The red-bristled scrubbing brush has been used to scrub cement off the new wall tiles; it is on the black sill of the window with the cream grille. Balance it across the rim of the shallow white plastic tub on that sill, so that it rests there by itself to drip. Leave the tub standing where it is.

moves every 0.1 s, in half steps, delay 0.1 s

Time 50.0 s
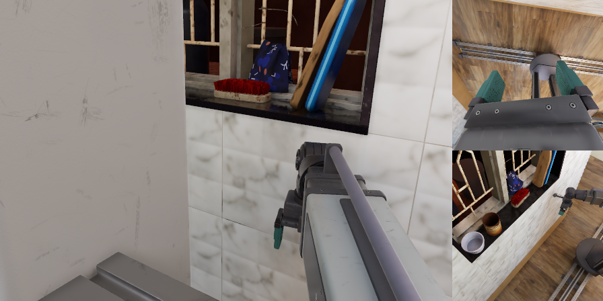C519 R541611419496600508596506472094e542562390

hold
B500503500
B500510500
B500520500
B500531500
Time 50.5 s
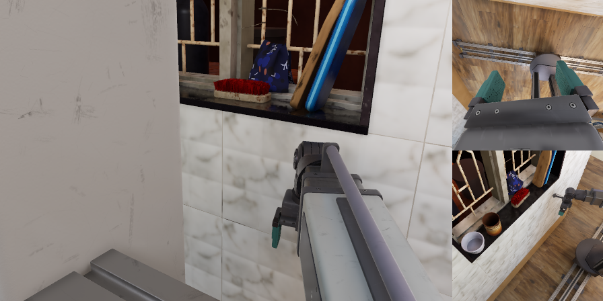C519 R540611420496600508596506472094e540562391

B500541500
B500550500
B500556500
B500562500
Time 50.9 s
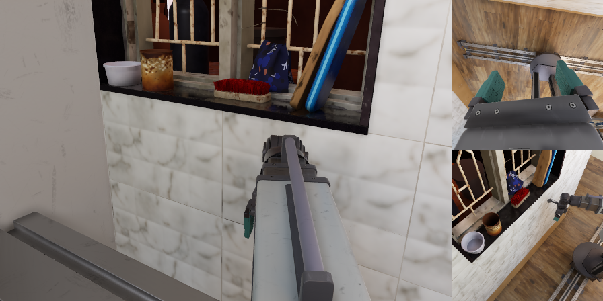C519 R525611430496600508596506472094e527562400

B500566500
B500568500
B499570500
B499570500
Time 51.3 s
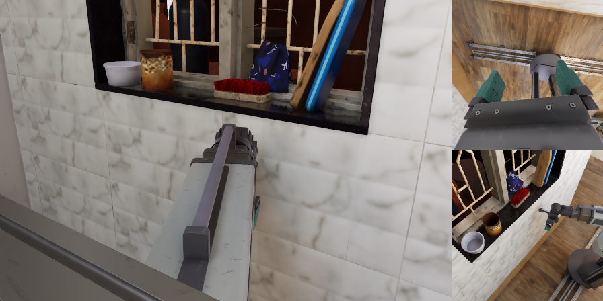C519 R501611446496600508596506472094e504562415

B500568500
B500565500
B500559500
B500553500
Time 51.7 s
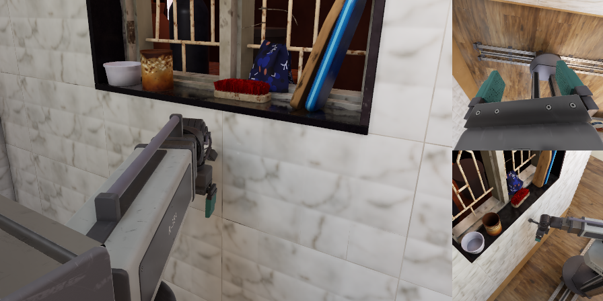C519 R477611461496600508596506472094e480562430

B500545500
B500536500
B500526500
B500516500
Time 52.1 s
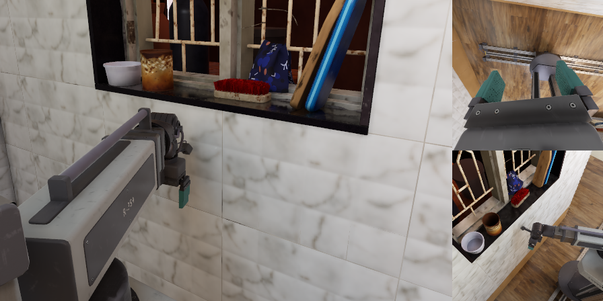C519 R462611471496600508596506472094e464562442

hold
hold
hold
hold
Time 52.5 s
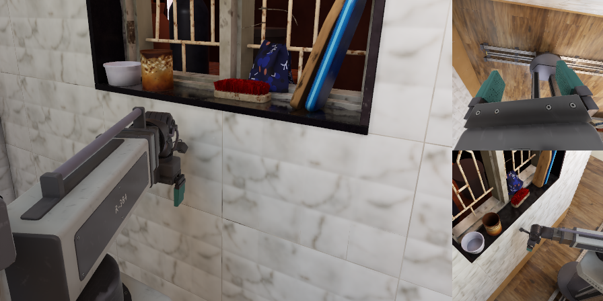C519 R460611472496600508596506472094e460562444

hold
hold
hold
R500496500
R500488500e500488500
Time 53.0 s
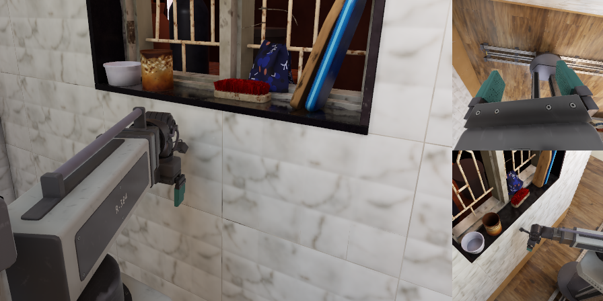C519 R460611472496600508596506472094e461562444

R500476500e500476500
R500466500e500466500
R500454500e500458500
R500444500e501454498
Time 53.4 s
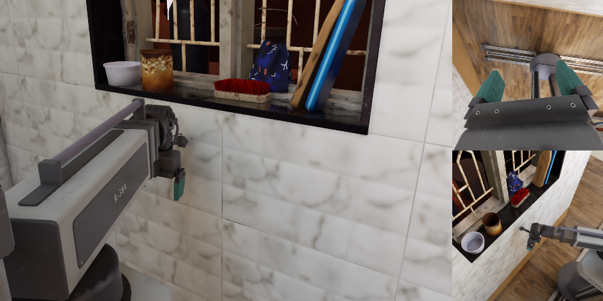C519 R460606473496600508596506472094e460558444

R500440500e501452498
R500440500e501452498
R500438500e500452500
R500440500e500452500
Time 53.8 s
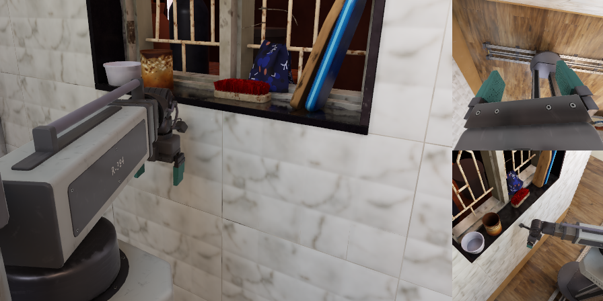C519 R460595473496600508596507472094e461548444

R500438500e500452500
R500438500e500452500
R500440500e500452500
R500438500e500452500
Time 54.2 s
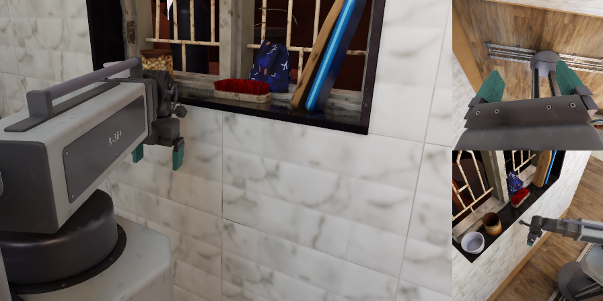C519 R460585472496600508596507472094e461538443

R500438500e500452500
R500438500e500452500
R500440500e500452500
R500438500e500452500
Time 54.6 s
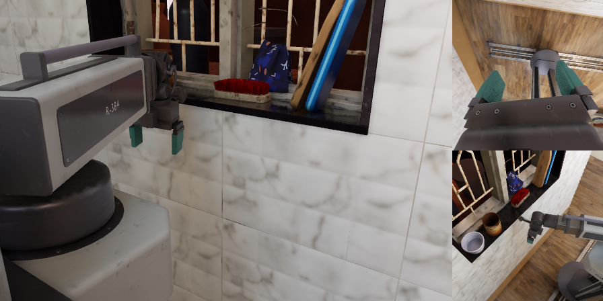C519 R460577472496600508596507472094e461528443

R500440500e500452500
R500444500e500452500
R500452500e499452502
R500468500e499468502
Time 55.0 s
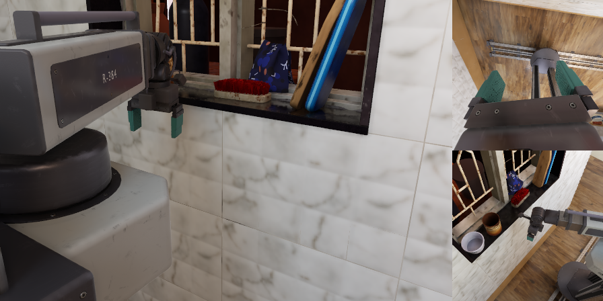C519 R460565472496600508596506472094e461518444

R500486500e500486500
hold
hold
R511502496497506495486
R523500491495514488500
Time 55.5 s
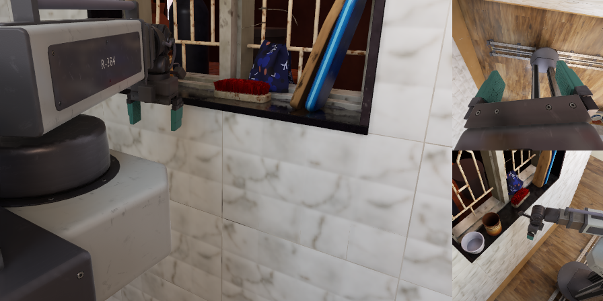C519 R460563473496600508596506472094e460514444

R547500481492530475500
R564496473488542464500
R575490469488548459500
R575484469490548455500
